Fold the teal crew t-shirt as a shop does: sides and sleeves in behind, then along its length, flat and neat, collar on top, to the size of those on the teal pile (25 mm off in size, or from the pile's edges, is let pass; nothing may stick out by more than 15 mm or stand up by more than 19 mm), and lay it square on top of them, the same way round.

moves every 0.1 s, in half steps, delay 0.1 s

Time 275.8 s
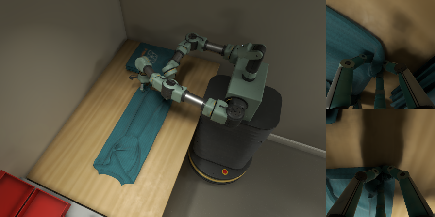C558 R504822482499600499560500420018t500494648i510507649m472517646e544758540 L463822499500600500440500580006t500503646i518490643m494492647e505756443

Rt500530479i465479469m533480481 Li478512485
Rt500531477i464478466m530483481 Lt500475481i478511486
Ri464477466m522487485
R502504499t500530478 L503504497
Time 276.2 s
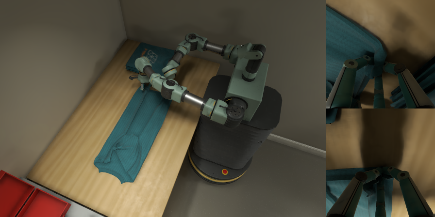C558 R504822482500600500560500420004t500497647i508508647m486508641e544758540 L463822499500600500440500580001t500500645i515493641m498491646e505757442

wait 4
R503506500
L505506496
hold
R504504499
L503504497
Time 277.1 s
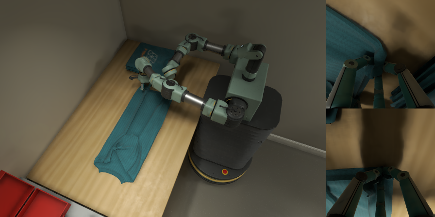C558 R504822482500600500560500420004t500497647i508508647m486508641e544758539 L463822499500600500440500580001t500500645i515493641m498491646e505757442

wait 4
R503506500
hold
R503504500
hold
hold
L503506497
hold
R503506500
L505504496
hold
hold
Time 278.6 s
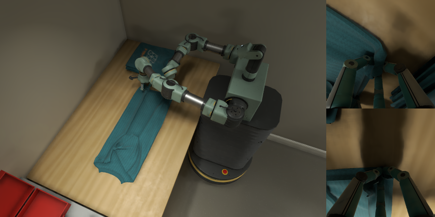C558 R504822482500600500560500420004t500497647i508508647m486508641e544758540 L463822499500600500440500580001t500500645i515493641m498491646e505757443

hold
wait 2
R503496497 L502496496
R502486496 L502486493
R501474494 L501474492
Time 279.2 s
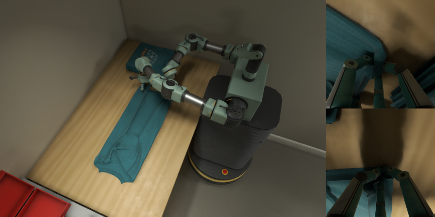C558 R504822482500600500560500420004t500497647i508508647m487508641e544758540 L463822499500600500440500580001t500500645i515493641m498491646e505756442

R499462493 L501462489
R498452488 L500452487
R496448483 L499446483
R495444478 L497444477
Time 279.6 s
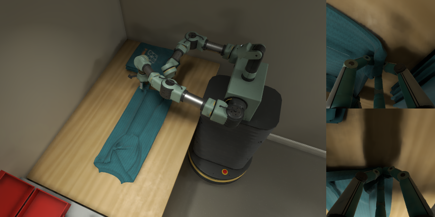C558 R504816480500600500560500420004t500497647i508508647m487508641e544754539 L462816498500600500440500580001t500500645i515493641m498491646e504753440

R493444472 L493442472
R490442469 L491442466
R489442465502500499500 L489440465500502500500
R487442462 L488442460
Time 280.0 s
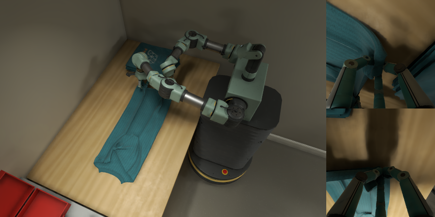C558 R502807476500600500560500420004t500497647i508508647m487508641e542748534 L461807494500600500440500580001t500500645i515493641m498491646e502747437

R486444460 L487444459
R486448460 L487450459
R487454462 L487454459
R489460465 L489460465
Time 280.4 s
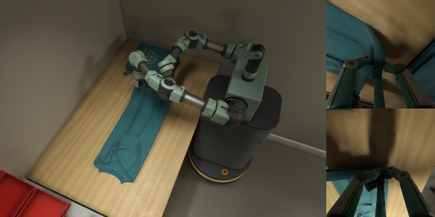C558 R499798469501600501560500420004t500497647i508508647m487508641e540741527 L458798487500600500441500580001t500500645i515493641m498491646e501741431

R492468471 L490466469
R495478481 L496478480
hold
hold
